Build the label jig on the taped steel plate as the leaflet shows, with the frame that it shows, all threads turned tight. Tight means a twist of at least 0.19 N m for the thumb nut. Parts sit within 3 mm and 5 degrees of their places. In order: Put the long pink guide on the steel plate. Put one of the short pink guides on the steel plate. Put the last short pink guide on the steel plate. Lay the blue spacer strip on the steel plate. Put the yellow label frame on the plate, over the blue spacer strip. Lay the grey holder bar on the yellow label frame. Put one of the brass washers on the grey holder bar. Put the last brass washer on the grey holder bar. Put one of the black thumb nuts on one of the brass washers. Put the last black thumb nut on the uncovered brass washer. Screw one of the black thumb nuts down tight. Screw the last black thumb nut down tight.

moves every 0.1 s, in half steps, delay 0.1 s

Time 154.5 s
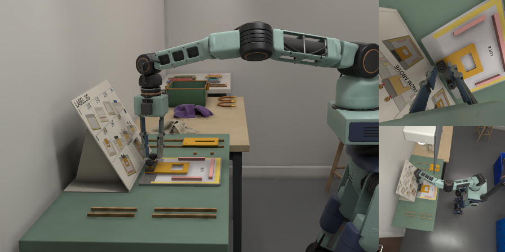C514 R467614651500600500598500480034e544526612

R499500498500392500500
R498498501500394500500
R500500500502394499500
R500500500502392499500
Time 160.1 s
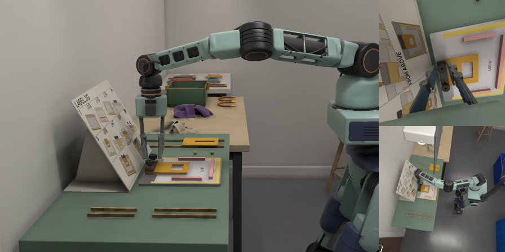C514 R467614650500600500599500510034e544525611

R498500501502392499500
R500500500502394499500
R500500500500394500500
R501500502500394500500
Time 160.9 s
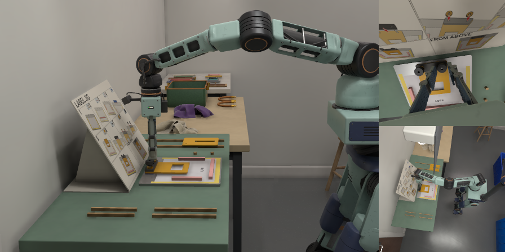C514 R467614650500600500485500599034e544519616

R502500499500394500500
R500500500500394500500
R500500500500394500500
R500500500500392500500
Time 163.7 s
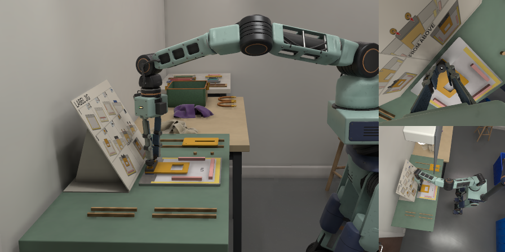C514 R467614650501600500569500573023e544521614

R498502501501604502500
R498502501500606500500
R498502501498606501500
R500502500499606502500
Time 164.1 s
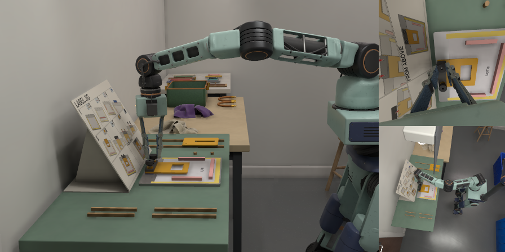C514 R467614650501600500600499503023e544525612

R500502500500604500500
R500502500500604500500
R500502500500604500500
R500502500500604500500
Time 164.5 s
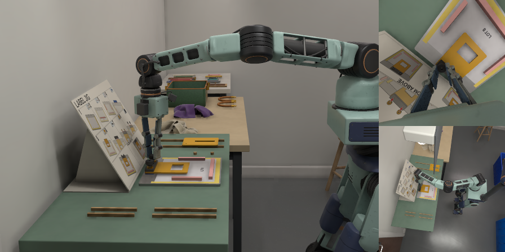C514 R467614650500600500573500431023e544527611

R502502499498604501500
R502502499498604501500
R502502499498596501500
R502502499500562500500
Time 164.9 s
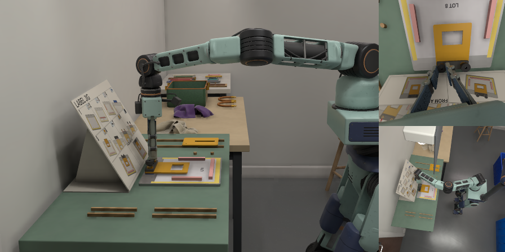C514 R467614651500600500504500400023e544529610

hold
hold
hold
R501502498499456498511e502502499
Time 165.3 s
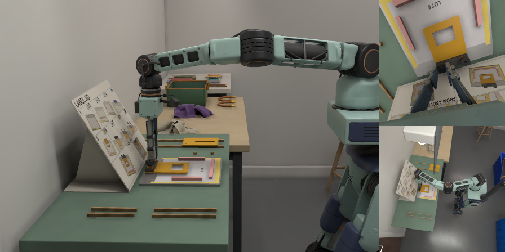C514 R467614651500600500485500401023e544530609

R501502498499410498500
R502502499500392500500
R501500502500392500500
R501498502502394499500
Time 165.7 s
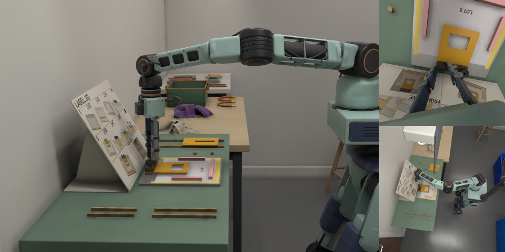C514 R467614650500600500546500411034e544529610

R498498501502392499500
R500500500500394500500
R500500500500394500500
R500500500500394500500
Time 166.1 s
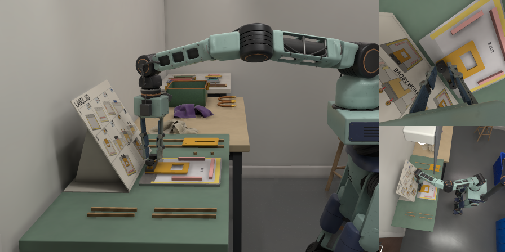C514 R467614650500600500596500472034e544526611

R500500500502392501500e499492502
R500500500502394501500
R500498500500394500500
R500498500500394500500
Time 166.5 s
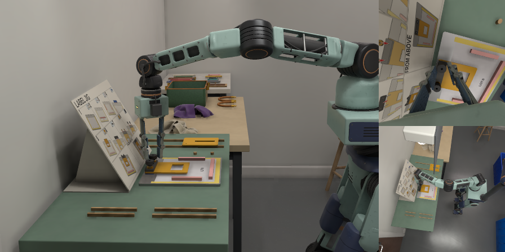C514 R467614650500600500587500550034e544524612

R501500502502394499500
R500500500502394499500
R498500501500396500500
R500500500500392500500
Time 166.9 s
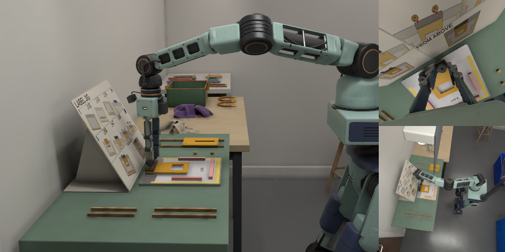C514 R467614650500600500525500597034e544521614

R500500500500392500500
R500500500500392500500
R500500500500394500500
R500500500501394502500
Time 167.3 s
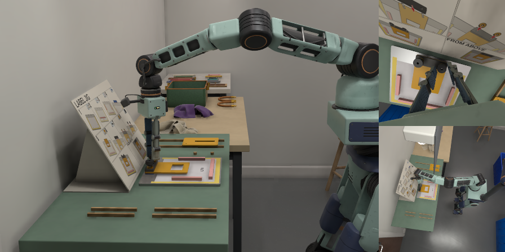C514 R467614650500600500447501585034e544518617

R500500500502394501500
R500500500502394499500
R500498500502392499500
R501500502500394500500
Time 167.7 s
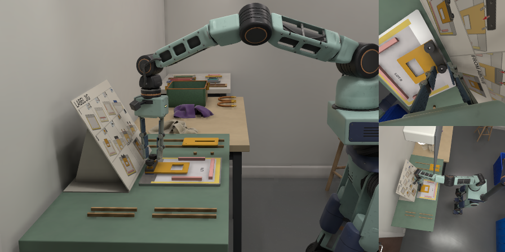C514 R467614650500600500402500521034e544514620

R501500502500392500500
R500500500500392500500e498492513
R500500500502404499466
R500500500502452499500
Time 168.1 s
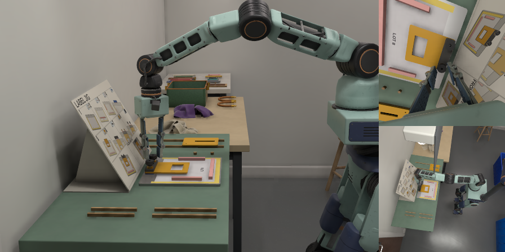C514 R467614650500600500417500445034e544511624

R500498500500510500500
R500500500498560501500
R499500498498590501500
R499500498500602500500
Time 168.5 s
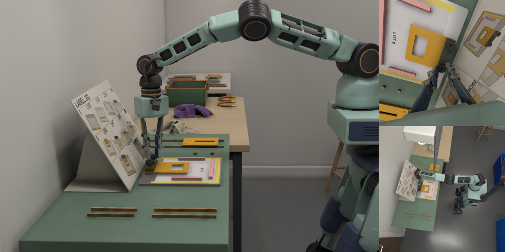C514 R467614651500600500409500459023e544511623

R499500498500604500500
R499500498498604501500
R499500498498604501500
R499500498498604501500
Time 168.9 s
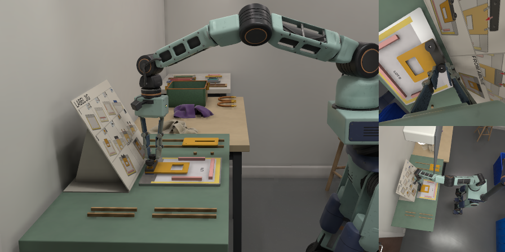C514 R467614651500600500407500536023e544514620

R499500498500604500500
R498500499498606501500
R498500499498604501500
R498500499498604501500
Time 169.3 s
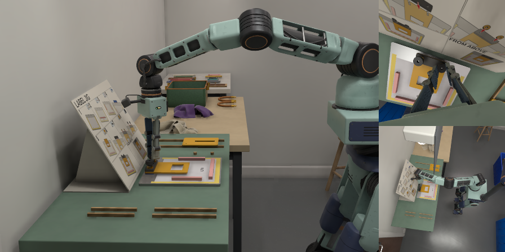C514 R467614651500600500459500591023e544518616

R498500499498604501500
R498500499498604501500
R498500499498606501500
R498500499498604501500
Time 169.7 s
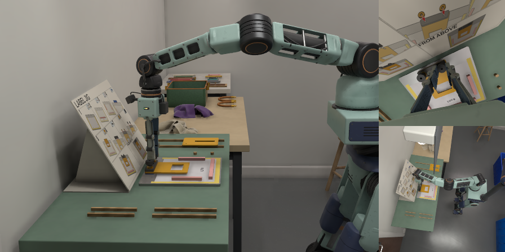C514 R467614650500600500536500593023e544521614

R498500501498604501500
R498500501498604501500
R498500501498606501500
R500502500501604502500
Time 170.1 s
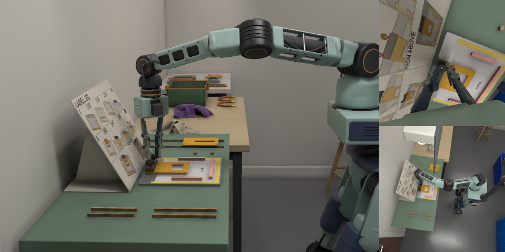C514 R467614650501600500591500541023e544524613

R500502500501604502500
R500502500498604501500
R500502500498602501500
R500502500498606501500
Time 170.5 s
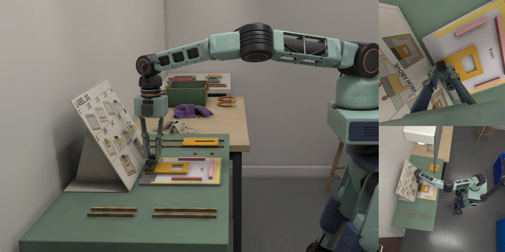C514 R467614650500600500593500464023e544526611

R500502500500604500500
R500502500500604500500e498518494
R500502500498604501500
R502502499498604501500
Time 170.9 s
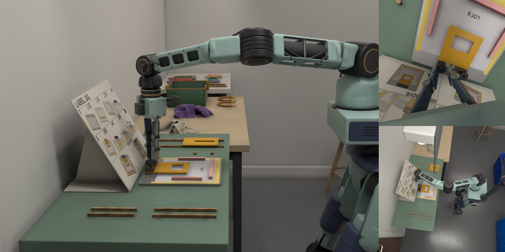C514 R467614651500600500541500409023e544529610

R502502499498598501500
R502502499500562500500
hold
hold
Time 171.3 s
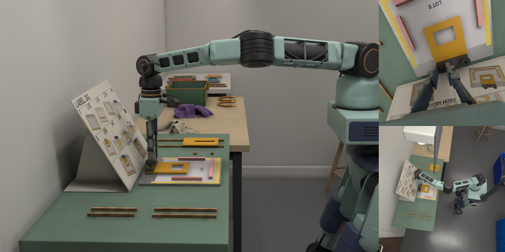C514 R467614651500600500485500401023e544531609

hold
R501502498499454498511
R501502498499410498500
R500500500500394500500
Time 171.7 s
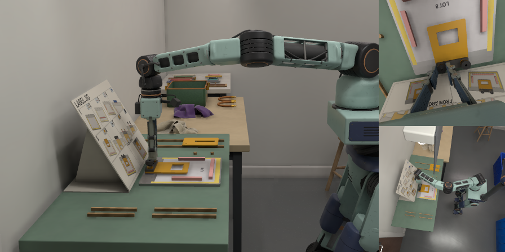C514 R467615650500600500508500400030e544531609

R499498502500394500500
R499500502500394500500e499498504
R499500502502394501500
R500500500502392499500
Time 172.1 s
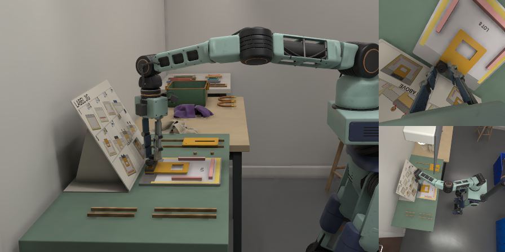C514 R467615651500600500577500436034e543529610

R499498498500394500500
R500500500500392500500
R501500502502394499500
R500498500502394499500
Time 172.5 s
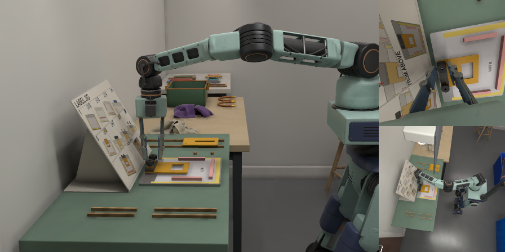C514 R467615650500600500599500512034e544526611

R500500500500394500500
R500500500500392500500
R500500500500394500500
R500500500500394500500
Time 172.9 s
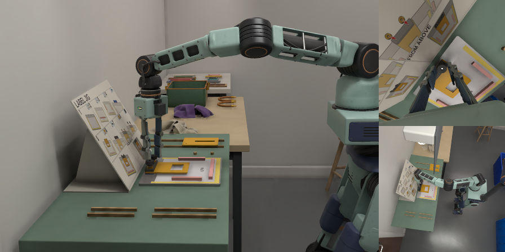C514 R467615650500600500561500580034e543523613

R501500502501394502500
R500498500501394502500
R502500499502392499500
R500500500502392499500
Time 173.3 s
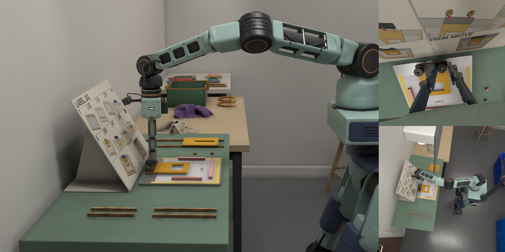C514 R467615650500600500485500599034e544520615

R498500501500394500500
R500500500500394500500
R500498500502394499500
R500500500502394499500
